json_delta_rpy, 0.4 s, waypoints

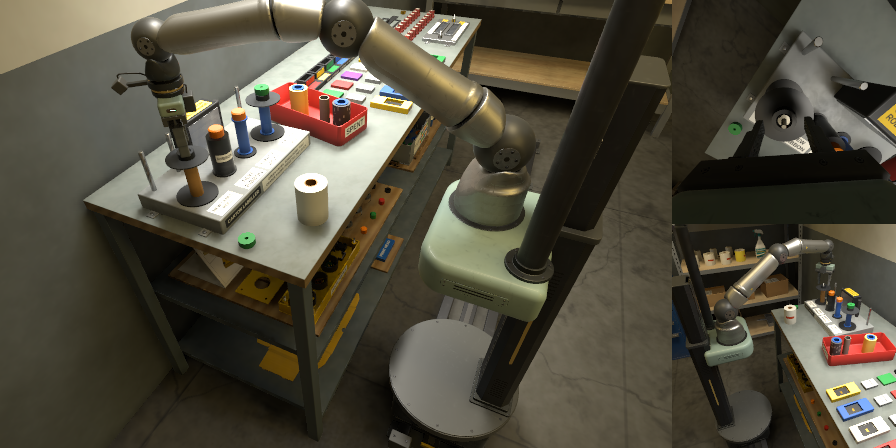R 685 208 1047, -1 0 -100, 67 -74 -1, 57. Base. Camera 24 815 1546, 32 -67 -67, -91 -42 -1

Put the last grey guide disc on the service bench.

{"arm": {"position": {"x": 0.7, "y": -0.1, "z": -17.8}, "rotation": {"roll": 0.0, "pitch": -0.2, "yaw": -0.1}}, "base": {"forward": 0.0, "left": 0.1, "turn_left": 0.0}}
